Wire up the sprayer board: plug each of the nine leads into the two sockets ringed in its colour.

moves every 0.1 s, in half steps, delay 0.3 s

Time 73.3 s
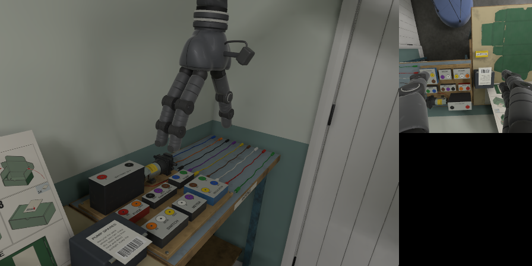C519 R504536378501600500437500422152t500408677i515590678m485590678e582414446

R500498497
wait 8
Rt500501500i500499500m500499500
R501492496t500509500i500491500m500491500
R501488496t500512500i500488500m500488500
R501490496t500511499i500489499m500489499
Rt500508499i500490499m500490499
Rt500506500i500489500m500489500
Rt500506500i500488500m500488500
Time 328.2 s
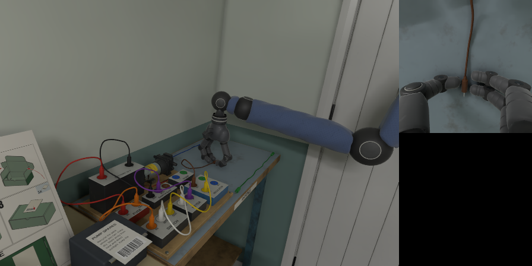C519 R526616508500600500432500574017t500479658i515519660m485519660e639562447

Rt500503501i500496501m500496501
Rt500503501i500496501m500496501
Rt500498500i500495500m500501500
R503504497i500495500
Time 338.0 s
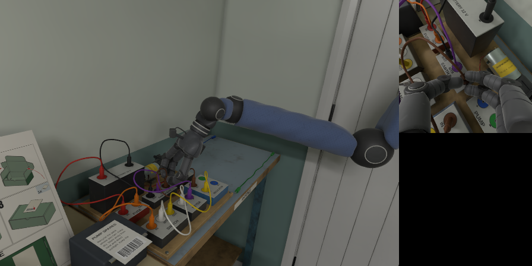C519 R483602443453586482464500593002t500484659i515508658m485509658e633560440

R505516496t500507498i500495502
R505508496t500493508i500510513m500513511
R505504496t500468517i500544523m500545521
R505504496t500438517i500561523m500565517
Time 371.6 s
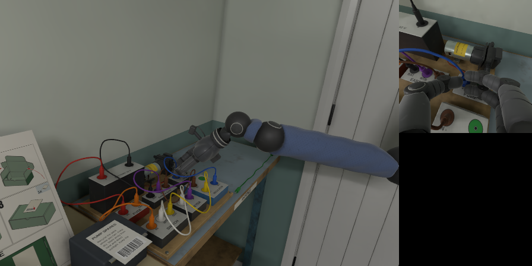C519 R491600456437575520530500595001t500483660i515506660m485508659e661572436

R504516499
R506522498
R504530500501500497500
R504536500
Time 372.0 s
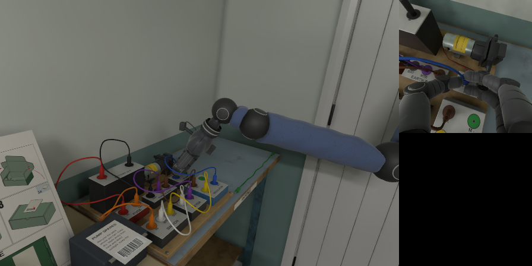C519 R491601456452586515530501595001t500483659i515506659m485508659e649568434

R504538499
hold
hold
R507520497m500499500
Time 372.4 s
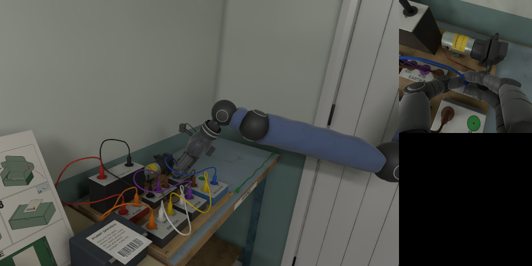C519 R490602457451586515530501595001t500484659i515507657m485508659e649568434

R507510497t500504498i500499502m500502500
R507506495t500499499i500507503m500508501
R507504495t500495500i500513503m500512501
R507502497t500494501i500514503m500510501
R507498497t500495501i500515505m500506501
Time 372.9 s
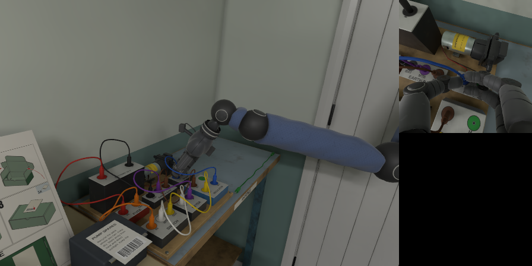C519 R491602457452586515530500595002t500484659i515507657m485509659e649568434

R512490498t500498500i500513505
R515474494i500503501
R519464493i500498499
R523456493497502499500i500497499
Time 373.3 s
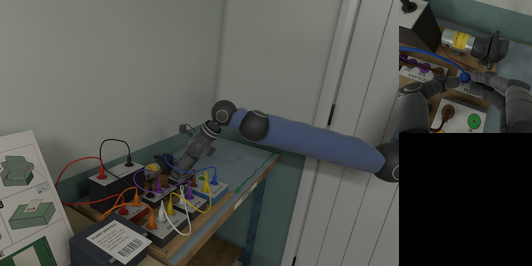C519 R492602456453587515530500595020t500478659i515521660m485520660e649568434

R538446494485516495500
R554440494470532490500i500499500
R563450497464540486500
R568468499463544482500
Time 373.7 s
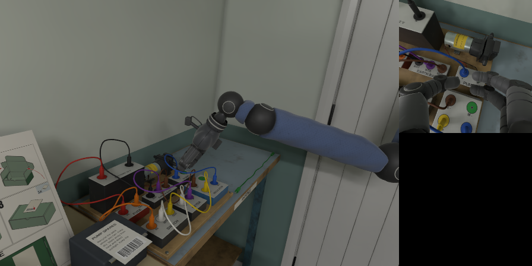C519 R496594456454587514533502595020t500478658i515521660m485520660e652569435

R572486504462548480500e495500483
R573498506467550481500e505502490
R575510505471550481500e516504509
R575518505475552480500e526506522
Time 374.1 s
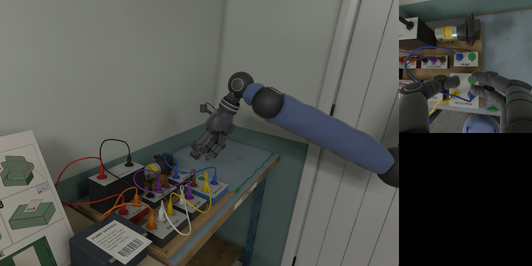C519 R511586455465594502561521577020t500478659i515521660m485520660e651569428

R572528504479556480500e534508532
R567534506485558482500
R560542506489558483500
R553544503493558483500
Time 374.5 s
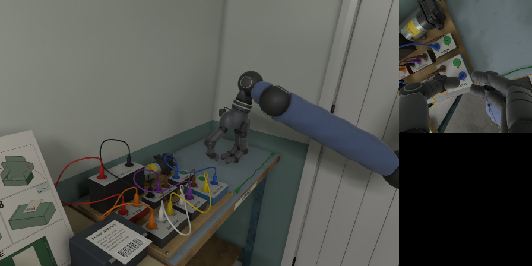C519 R527589456477597493587524542020t500478659i515521660m485520660e656571428

R542544503498558484500
R530540501501558485500
R520536501501560487500
R513530499502556489500
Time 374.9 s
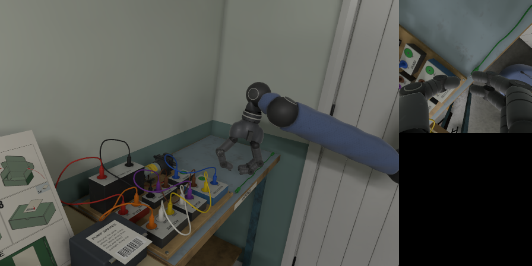C519 R540599458485599495599515497020t500478659i515521660m485520660e666573438

R508522499501540491500
R504514499500522496500
R501506497
hold
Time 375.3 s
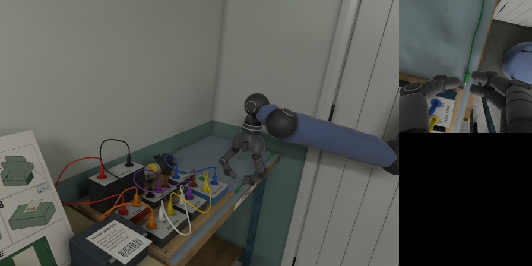C519 R544607458494600501590506457020t500478659i515521660m485520660e669571452

hold
hold
R503512497500500496500
R504524494500500494500
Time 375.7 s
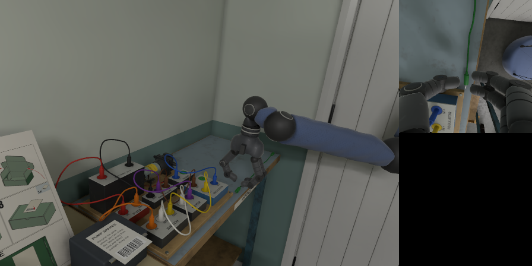C519 R544608459495600501587505451020t500478659i515521660m485520660e668570454

R503526497498498494500
R501522497498498494500
R501518497
R502512499
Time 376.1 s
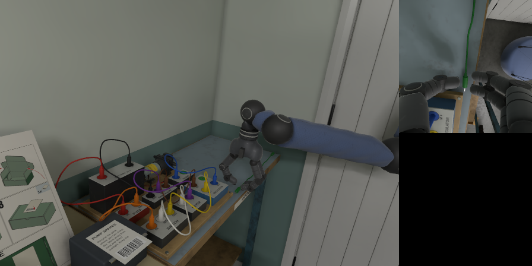C519 R545612458498600500587502451020t500478659i515521660m485520660e667570453

R502506499
R502502499
hold
hold
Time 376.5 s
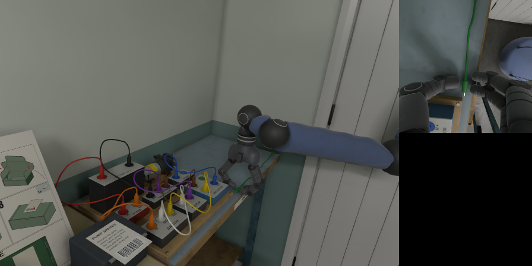C519 R545616458500600500588499452020t500478658i515521660m485520660e666570450

Rt500505500i500495500m500495500
hold
hold
Rt500503501i500496501m500496501
Ri500496501m500496501
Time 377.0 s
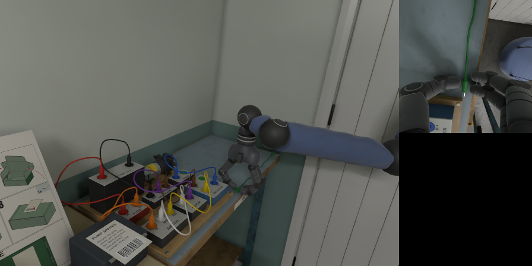C519 R545616458500600500588499452015t500480658i515519660m485518660e666570450

Rt500503500i500496500m500496500
Rt500499500i500495500m500501500
Rt500498500i500495500m500501500
Ri500495500
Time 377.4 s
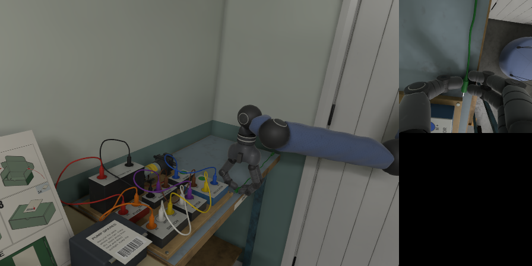C519 R545616458500600500588500452007t500484659i515514660m485514660e666570450

Ri500495500
Ri500495500
Rt500502500i500499500m500499500
Rt500505499i500498499m500497499
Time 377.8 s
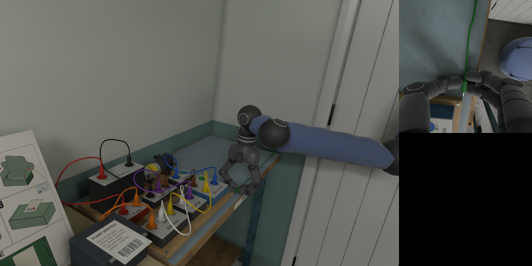C519 R545616458500600500588499452007t500482658i515510660m485514660e666570450

Rt500508497i500496498m500495498
Rt500508496i500495497m500494497
hold
hold
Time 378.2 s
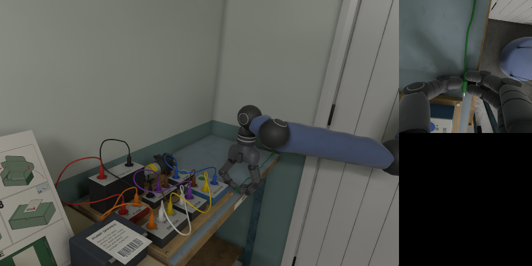C519 R544616458500600500588500452005t500483658i515509660m485513660e666570450

R502494499
R503484497501498502500
R507472495504488505500
R510460494505474509500
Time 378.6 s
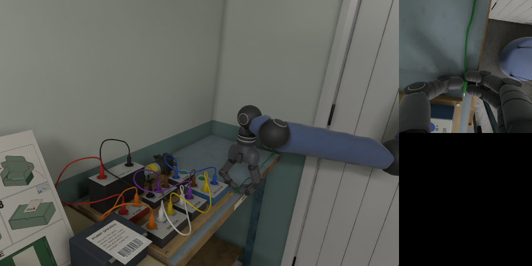C519 R545616458500600500588499452004t500484658i515508659m485513659e666570450

R512436491508458516500
R508414488511448522500
R497408488513444523500
R485408489515444522500
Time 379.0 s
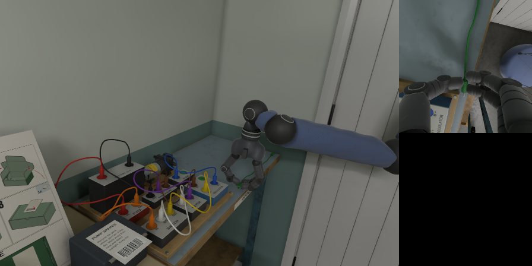C519 R546609458495600502593505465004t500484658i515509660m485513659e669571453

R470416488519444521500e502508471
R457426489521446522500e492508458
R446440487521448522500e485508450
R435454487526448522500e480508439
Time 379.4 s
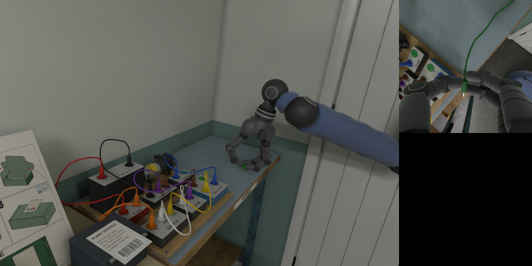C519 R543590456476597507597523508004t500484658i515509660m485513659e676572453

R426472486528450523500e483510423
R422488487531452524500
R421506490534454526500
R424524493534456527500
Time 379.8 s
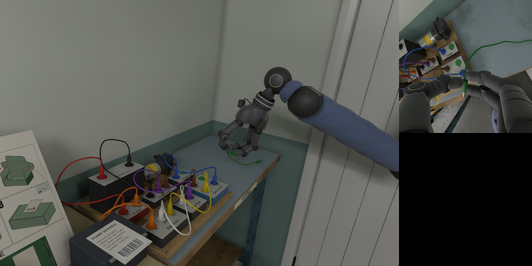C519 R529578453458590510581532550004t500484658i515509660m485513659e673573444

R440542495537458529500
R457554500540460532500e550508452
R478556509541462533500e572510504
R497556514538466532500e582508539
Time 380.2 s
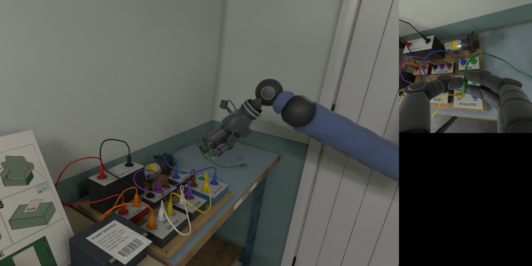C519 R512581452439578513552527581004t500484658i515509660m485513659e671575425

R506544515534472527500
R508526514528478523500
R505514509516488513500
hold
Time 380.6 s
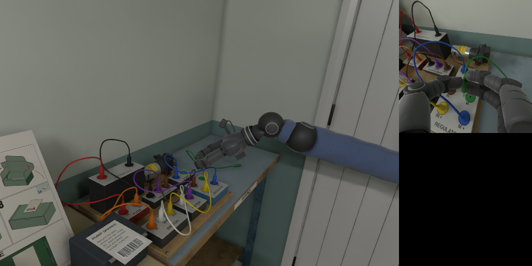C519 R507592455420558514523508597004t500484658i515509660m485513659e684576424

R501502497501498502500
R502500499
hold
hold
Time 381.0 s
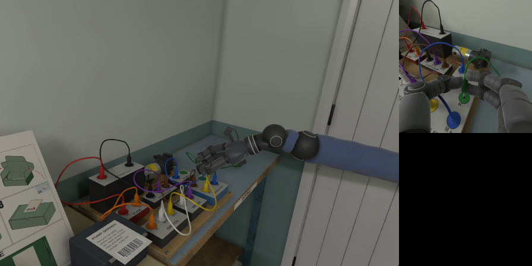C519 R507594456415551513515500599004t500484658i515509660m485513659e691577431

hold
hold
R501510497
R500520500t500506498i500495498m500495499
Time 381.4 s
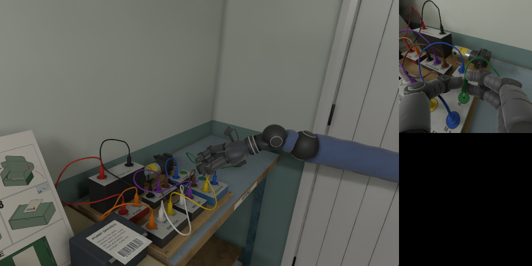C519 R507595457415550512515500599004t500484658i515509660m485513659e691577431

R498518501
R497512499t500505498
R499508496t500505497
R501504497
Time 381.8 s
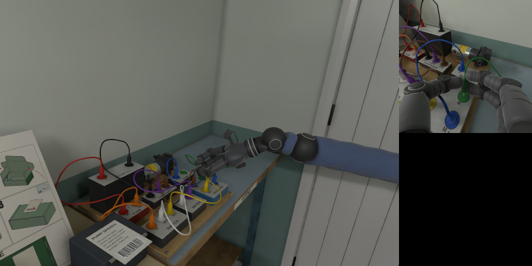C519 R507598457415551512515501599004t500485658i515509660m485513660e691577431

R507502495
R511498496
R513496495t500503498i500496498m500497498
R515498494
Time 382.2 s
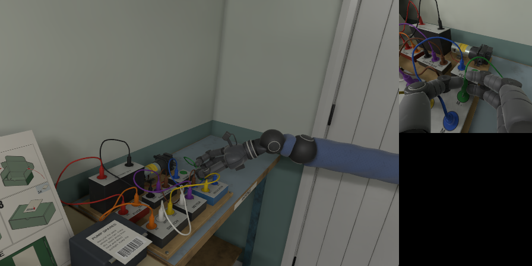C519 R507599457415551512514501599003t500485658i515509660m485512660e691577431

R515500494t500503499
R516502496
R517504495t500504498m500497498
R517506495
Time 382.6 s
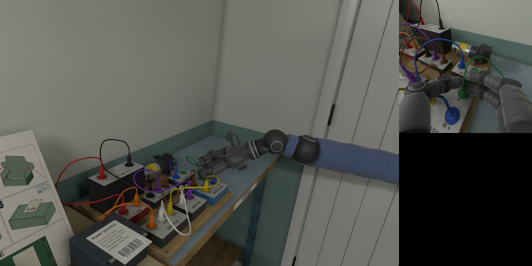C519 R509599457415550513515500599003t500484658i515509660m485512660e693577430

R516506496t500506497i500495498m500497499
R514506497501500497500
R509504496499500486500
R505500496496500474500e463500516
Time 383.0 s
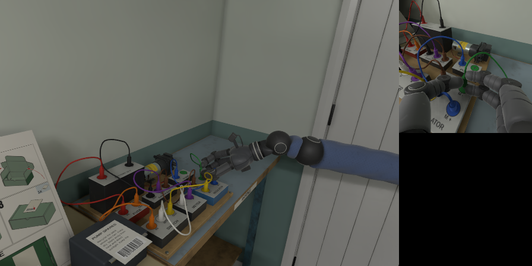C519 R511599456414550513515500599002t500484659i515509660m485510658e695577430

R501498497496500467500
R502498499497500465500
R502496499494500464500
R501496497494500464500
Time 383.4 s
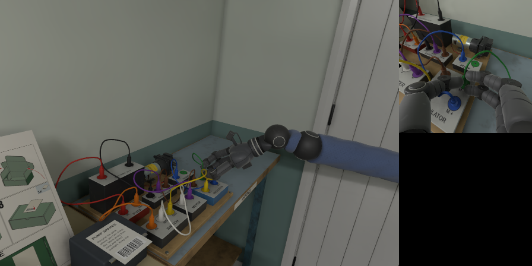C519 R513600456422561512515500599001t500484659i515509660m485508658e693577431

R501496497495500465500
R501498497496500467500
R501504497498500479500
R501514497
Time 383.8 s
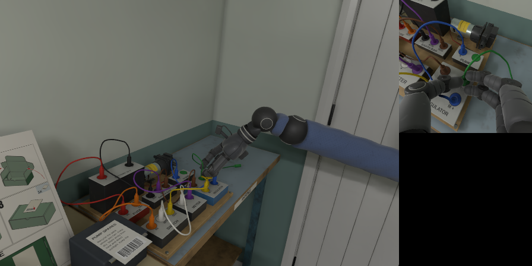C519 R513600456440580509515500599002t500484660i515509660m485508658e679576430

R504520499
R504524499
R503528497
R503532497
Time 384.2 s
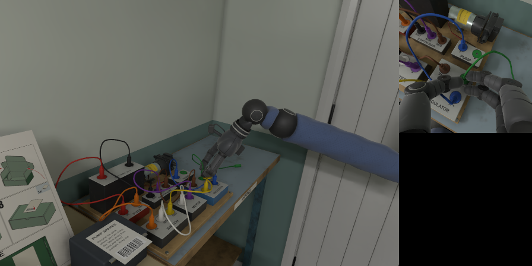C519 R513600456450586508515500599002t500484659i515509659m485508658e670574428

R503532497
hold
hold
R505528496t500507497m500499500
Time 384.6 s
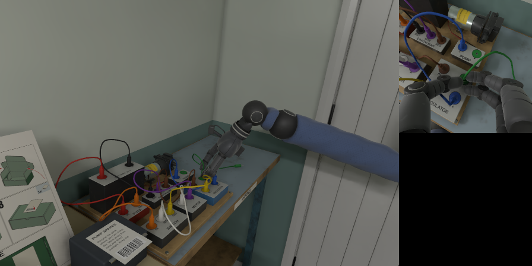C519 R513601456449586508515500599002t500484659i515509656m485508658e670574428

R505518496t500506497i500496502m500501500
R505510496t500501498i500503503m500506501
R505506496t500496500i500510504m500511502
R505504496t500494500i500512504m500511502
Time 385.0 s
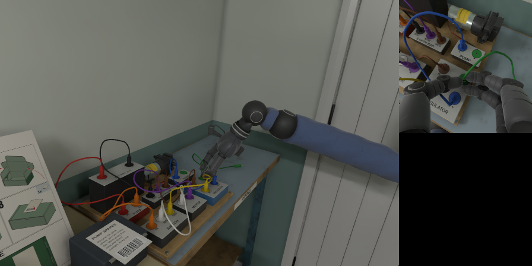C519 R513601456450586508515500599002t500484659i515509656m485508658e669574428

R505502496t500494501i500513505
R506500498500500500500t500495500i500514506
R509488496i500508503
R517474493t500497500i500501500
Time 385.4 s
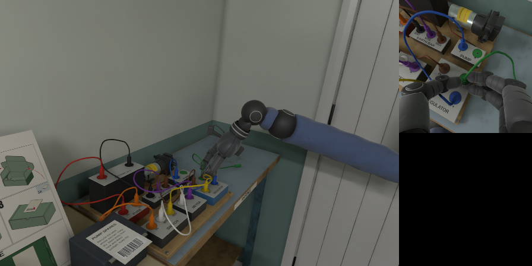C519 R513601456451587508515500599013t500480659i515513656m485518660e669575428

R523458498502500499500i500497499
R528446506503500497500
R541438527511504483500
R554438550517510467500t500501500
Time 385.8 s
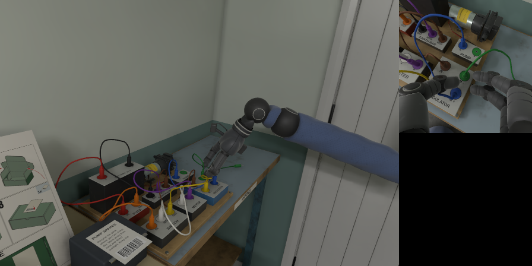C519 R516599456451587508515500599023t500476658i515523661m485520660e670575426

R560458576518506459500t500502500
R558484589516500457500t500502500
R556506594510490460500
R554520595503478464500t500501500
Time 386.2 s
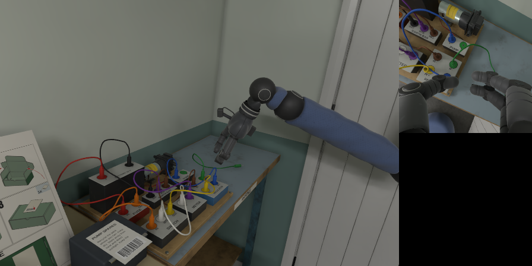C519 R524587462462591516518490598022t500476659i515521660m485520660e669573439

R553538591495470470500
R548550591491464476500
R540564581484458481500
R533572569478458483500
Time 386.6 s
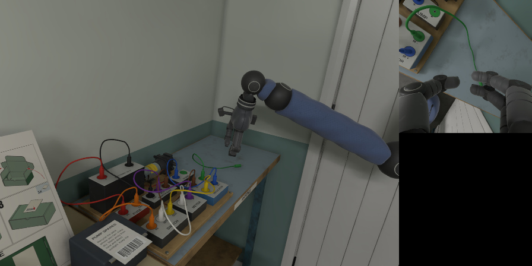C519 R538590485489597520502480598020t500478659i515521660m485520660e664571446

R520562540480468488500
R508542516488478496500
R505522502
hold
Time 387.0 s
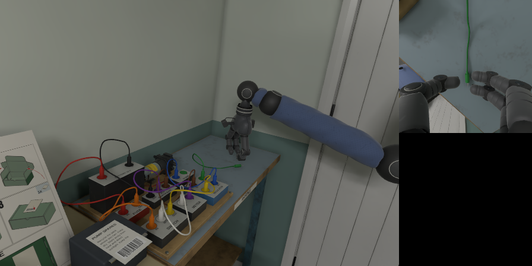C519 R547604501499600504471496596020t500478659i515521660m485520660e657570437

R502498499502500499500
hold
hold
R502508499
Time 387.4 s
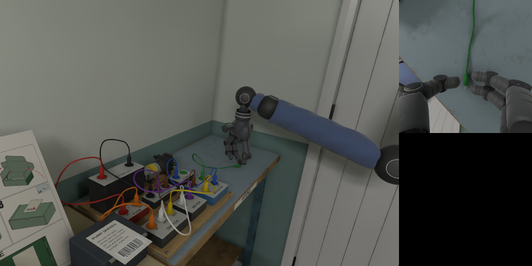C519 R547608502500600500465500594020t500478659i515521660m485520660e654570434

R503522503
R503526503500498500500
R502522499
R503518497
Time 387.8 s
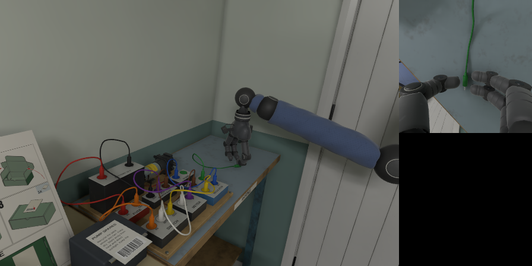C519 R548610503500600500465500594020t500478659i515521660m485520660e654570435

R501514497
R501506497
hold
hold
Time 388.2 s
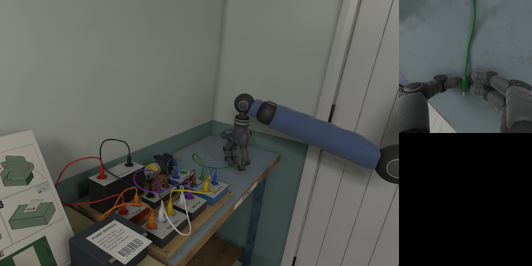C519 R548616503501600500464500593020t500478659i515521660m485520660e655570436

Rt500504500i500495500m500495500
hold
Rt500504500
Rt500503501i500496501m500496501
Rt500503501i500496501m500496501
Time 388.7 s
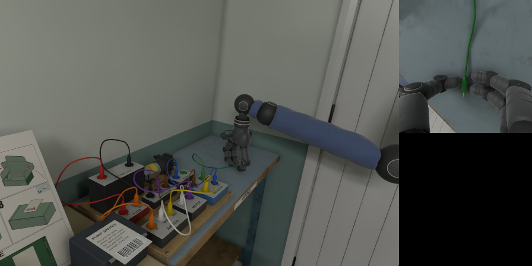C519 R548616503500600500464500593018t500479658i515519660m485519660e656570436

Rt500503500i500496500m500495500
Rt500504500i500495500m500495500
Rt500499500i500495500m500501500
Ri500495500m500501500
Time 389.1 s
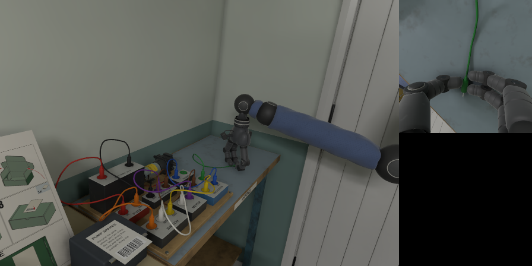C519 R548616503500600500464500593008t500483659i515514660m485514660e656570436

Ri500494500
hold
Rt500502499i500499499m500499499
Rt500505498i500498498m500496498
